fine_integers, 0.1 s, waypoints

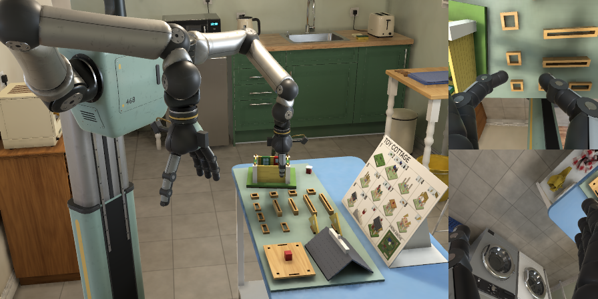R 496 -253 1242, 0 0 -100, 0 100 0, 126, tips 0 -75 145, 23 74 147, 0 74 147, -23 74 147. L 324 491 939, -4 7 -100, 55 -83 -8, 36, tips 0 28 145, 23 -100 131, 0 -26 146, -23 -102 129. Base. Camera 1114 -978 1722, -54 75 -39, 82 57 -3
49613,-25262,124235,-6,-31399,22,12610,0,-7531,14509,2303,7364,14674,0,7364,14674,-2303,7363,14674,32428,49083,93884,-29343,-8811,290,3618,0,2809,14477,2303,-10012,13142,0,-2579,14613,-2303,-10237,12916,0,0,0

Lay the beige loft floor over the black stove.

49564,-25247,124248,-8,-31408,-2,12610,0,-7528,14510,2303,7360,14675,0,7360,14675,-2303,7360,14675,38473,38669,93884,-29278,-9426,335,3595,0,2776,14468,2303,-10252,12914,0,-2576,14606,-2303,-10276,12967,46,-51,-5
